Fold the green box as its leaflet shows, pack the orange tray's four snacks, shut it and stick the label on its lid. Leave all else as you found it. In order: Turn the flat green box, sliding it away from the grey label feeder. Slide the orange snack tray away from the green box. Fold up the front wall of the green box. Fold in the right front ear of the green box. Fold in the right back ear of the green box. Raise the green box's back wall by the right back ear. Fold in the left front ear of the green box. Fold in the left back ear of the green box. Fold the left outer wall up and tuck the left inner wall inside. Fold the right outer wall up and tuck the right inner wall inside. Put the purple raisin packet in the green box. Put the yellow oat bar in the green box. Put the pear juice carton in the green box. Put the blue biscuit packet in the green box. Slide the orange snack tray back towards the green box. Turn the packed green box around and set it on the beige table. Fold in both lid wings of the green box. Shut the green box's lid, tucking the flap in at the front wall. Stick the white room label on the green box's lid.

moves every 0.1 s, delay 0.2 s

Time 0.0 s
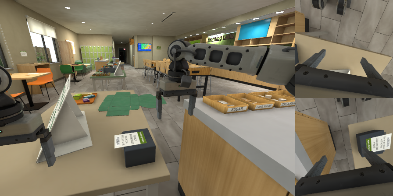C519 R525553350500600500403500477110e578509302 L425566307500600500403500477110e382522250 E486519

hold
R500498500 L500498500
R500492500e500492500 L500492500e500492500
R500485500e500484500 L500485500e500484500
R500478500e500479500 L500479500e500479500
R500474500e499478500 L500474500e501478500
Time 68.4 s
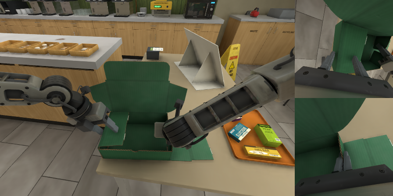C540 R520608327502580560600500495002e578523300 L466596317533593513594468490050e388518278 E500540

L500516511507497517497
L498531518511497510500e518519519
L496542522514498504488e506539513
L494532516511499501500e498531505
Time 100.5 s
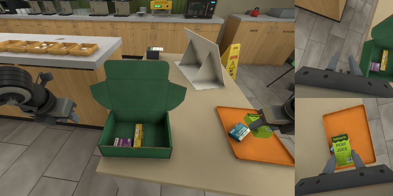C540 R595592316505594534599499486046e629533234 L433586321502593538600500496032e376521258 E500540

R434492496500497500500
R434494495500497500500
R434495500500498501500
R434497504500499501500e457484563
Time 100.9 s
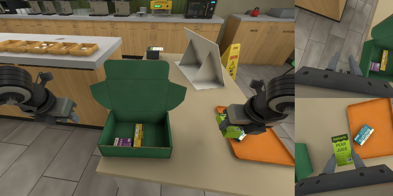C540 R566589314504594534600499491046e625525253 L433586321502593538600500496032e376520258 E500540

R433498508500499501500e449485560
R434499510e443489553
R434500510500499500500e441494545 L500500500
R434499511e439497537
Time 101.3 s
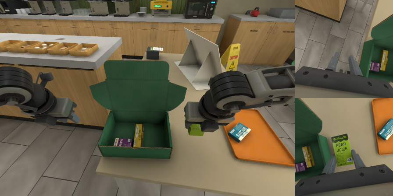C540 R537588316503594534600500493046e607519280 L433587321502593538600500496032e376521258 E500540

R434499511500498501500e438500529
R434499511
R434499511
R435501511501499500500
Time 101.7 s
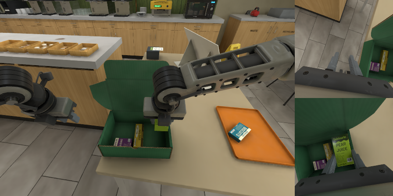C540 R508588321502594533600500494046e580517297 L433586321502593538600500496032e376520258 E500540

R439509511501498500500
R447520510
R468537507
R488549503
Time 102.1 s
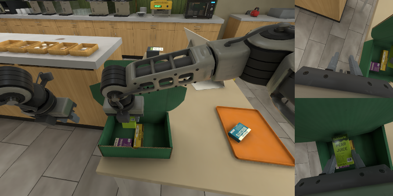C540 R481591325502594533600499496046e553521303 L433586321502593538600500496032e376520258 E500540

R500543502
R502527501
R502512501
hold
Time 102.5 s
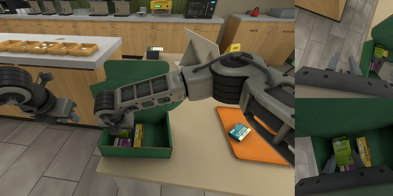C540 R475608326502594534600500496046e542532302 L433586321502593538600500496032e376520258 E500540

hold
hold
R500500500500500500510
R500500500500500500508
hold
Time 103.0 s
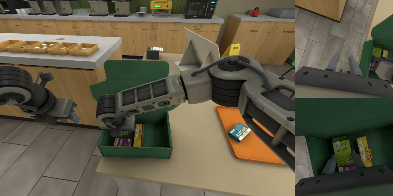C540 R475610326501594534600500496046e542534302 L433586321502593538600500496032e376520258 E500540

hold
R500495500
R501471500e504480501 Le500501500
R505449499500499500506e512468501
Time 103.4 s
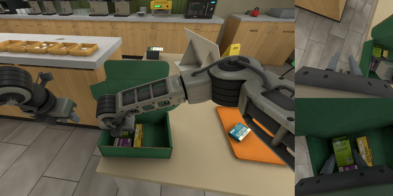C540 R475610326501594534600500496054e542534302 L433586321502593538600500496032e376520258 E500540

R524453495500493499500e532467501
R546471492499488499500
R559487490499485499500
R564497488499483499500
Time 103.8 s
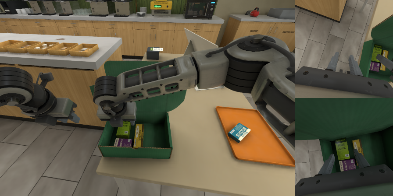C540 R480594325500594534600499501060e549524303 L433587321502593538600500496032e376521258 E500540

R566502487499483498500
R567502487499483498500
R566501488499483498500e569499465
R566501488499483498500e565499456
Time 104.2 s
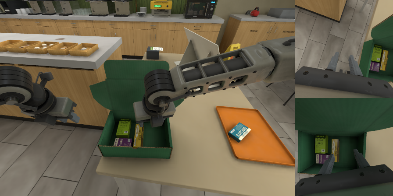C540 R506590320493594533597498524060e579519298 L433586321502593538600500496032e376521258 E500540

R565502488499482498500e563504447
R564502489498480498500e556509441
R556503495498477498500e542512446
R546504502499473497500e526510459
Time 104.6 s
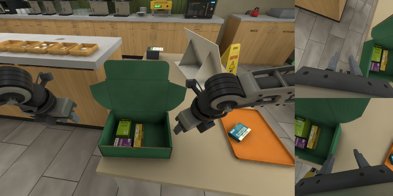C540 R535591315487595530587496549060e609520279 L433586321502593538600500496032e376521258 E500540

R539505507499470497500
R534505509499470497500
R532506509499470497500
R532505509499470497500
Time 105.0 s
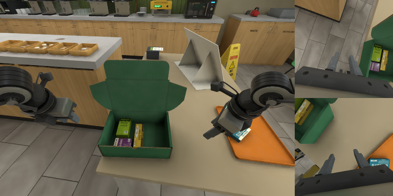C540 R556592315480596521562495579060e622524259 L433586321502593538600500496032e376521258 E500540

R532505509499470497500
R532505509499470497500
R532505509499470497500
R532505509499470497500
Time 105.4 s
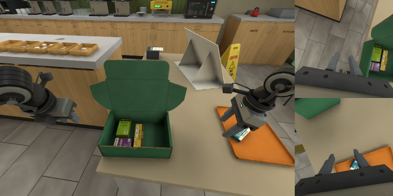C540 R571594319477597510522495597060e624526256 L433586321502593538600500496032e376521258 E500540

R533505509499470497500e495497511
R533505509499470498500
R533505509499470498500
R531505508499472497500
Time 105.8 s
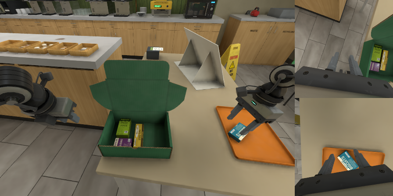C540 R583597322478598499483497598060e623527259 L433586321502593538600500496032e376521258 E500540

R519503506500483498500
R506501502500494499500
hold
hold
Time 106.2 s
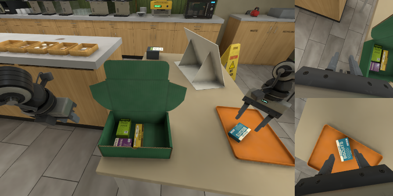C540 R597599326484598489444500583060e621527263 L433586321502593538600500496032e376521258 E500540

R500519501
R500536501
R500535501
R500522501500500500496
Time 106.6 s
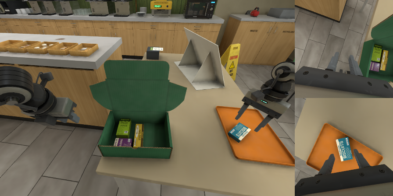C540 R597602326484598489443500582060e621528264 L433586321502593538600500496032e376521258 E500540

R500510500
R499503500501500500496
hold
R500500500500500500496
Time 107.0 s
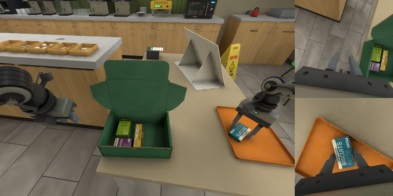C540 R597612326484598489443500582056e619532267 L433586321502593538600500496032e376521258 E500540

hold
R500500500500500500496
hold
R499495499500500500496
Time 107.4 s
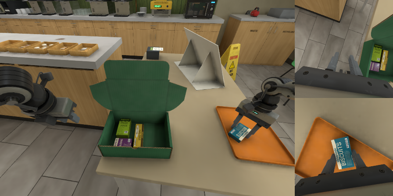C540 R597613326484598489443500582047e619532266 L433586321502593538600500496032e376521258 E500540

R496473499500503500500
R492452498500509500506e506482487
R484458494500518500500
R475478490499525500500
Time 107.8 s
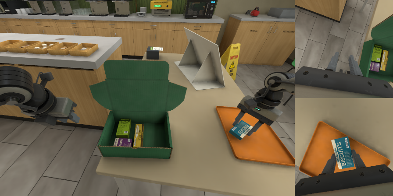C540 R596605326484598490446499584046e620530265 L433586321502593538600500496032e376521258 E500540

R472491490499529501500
R471494490500530501500
R472495490500530500500
R472495490500530500500
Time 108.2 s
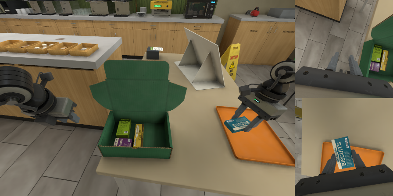C540 R585595322481598496481500598046e623526259 L433586321502593538600500496032e376521258 E500540

R472496490500530501500
R472496490500530501500e500495499
R473495491500530500500e498493503
R473495491500530500500e496494507
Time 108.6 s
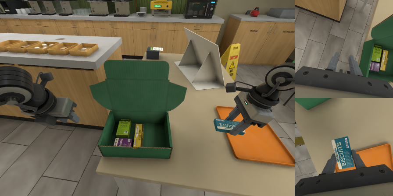C540 R573593318482598505526500597046e624526257 L433586321502593538600500496032e376521258 E500540

R472496490499530500500e495494510
R471496491500530501500e491492515
R464496494500530501500
R456497498500530500500
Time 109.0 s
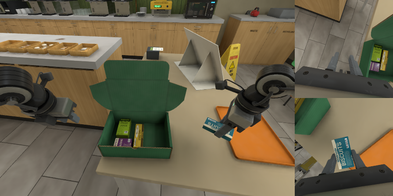C540 R561591314486598513565500576046e622523260 L433586321502593538600500496032e376521258 E500540

R446499503499529500500
R438499508500527501500
R434499511500526501500e439488552
R434500511500526501500e433491545
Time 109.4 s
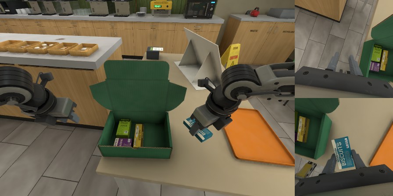C540 R540590314492598517591500542046e611518275 L433586321502593538600500496032e376521258 E500540

R437508510500525500500e432500537
R445519508500523500500e438509528
R466537505501514501500
R488551502501505501500
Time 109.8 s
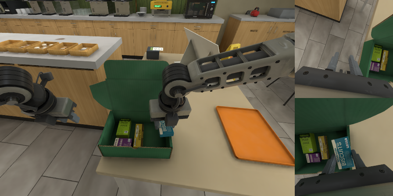C540 R512593318500598519600499505046e583515296 L433586321502593538600500496032e376521258 E500540

R499545501
R501528500
R501512500
hold
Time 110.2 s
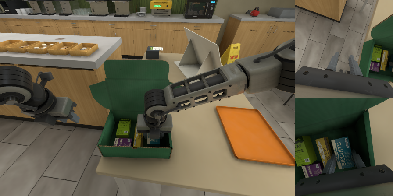C540 R506610319500598519600500497046e571525301 L433586321502593538600500496032e376521258 E500540

hold
hold
R500500500500501500510
R500500500500501500509
hold
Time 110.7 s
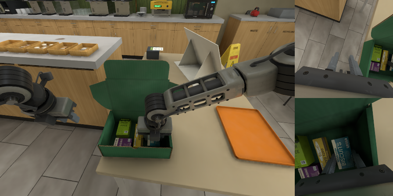C540 R506612319500598519600500497046e570527302 L433586321502593538600500496032e376521258 E500540

hold
R500485500
R500458500
R511446498499500500496e517467491
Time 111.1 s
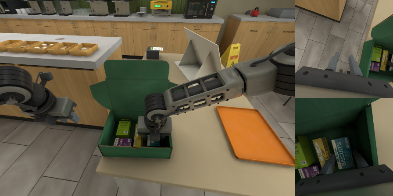C540 R506612319501598519600500496055e570527302 L433586321502593538600500496032e376521258 E500540

R529454494
R547472492498501500496
R560490490497501500500
R565499488497501500496
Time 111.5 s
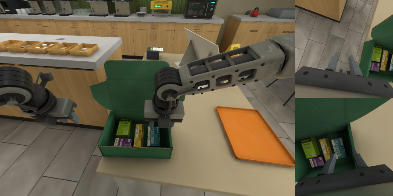C540 R514592318500598519600500496047e579516298 L433587321502593538600500496032e376521258 E500540

R566502488497502500500e556504459
R565504496497502500496e548506457
R563508508495502500500
R562512519494503500496
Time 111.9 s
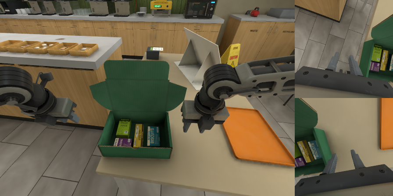C540 R542591313500599514600501494039e604516283 L433586321502593538600500496032e376521258 E500540

R560514527494504499500
R558514530494504499496
R557513531493503500500e502507499
R544510524495502500496e498503504
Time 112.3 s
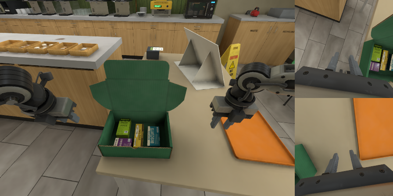C540 R569596322500600506599500489031e617521269 L433586321502593538600500496032e376521258 E500540

R520505511
R504501503500500499496
hold
R499500500501500500496
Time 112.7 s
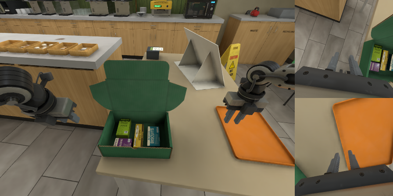C540 R584600330500600500599500486023e617523269 L433586321502593538600500496032e376521258 E500540

hold
R500499500500500500500
R500510501
R498528503
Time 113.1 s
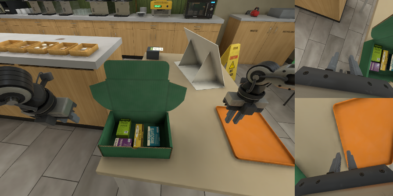C540 R584600330500600500599500486019e617523269 L433586321502593538600500496032e376521258 E500540

R498536502
R499528501
R500516500
hold
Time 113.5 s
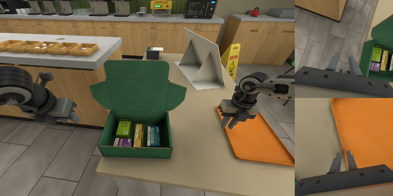C540 R583611330500600500599500486019e616527272 L433586321502593538600500496032e376521258 E500540

R500501500
hold
R500500500500501500493
hold
R500500500500500500500
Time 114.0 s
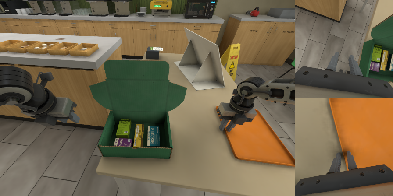C540 R583613330500600500599500486019e615529273 L433586321502593538600500496032e376521258 E500540

R500500500500500500496
hold
R500500500500500500497
hold
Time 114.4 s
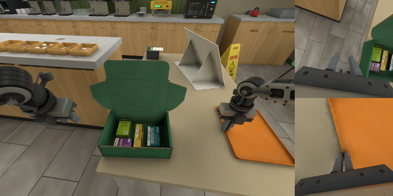C540 R583613330500600500599500485007e615529273 L433586321502593538600500496032e376521258 E500540

hold
R493500501
R481500503500499500497
R472500504
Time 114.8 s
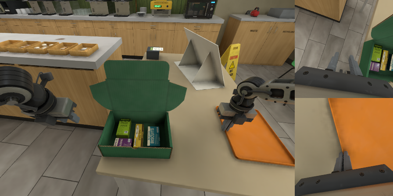C540 R583613330500600500599500485003e615529273 L433586321502593538600500496032e376521258 E500540

R470500505e486496516
R470500505500500500504
R470500505
R471500504500499500500
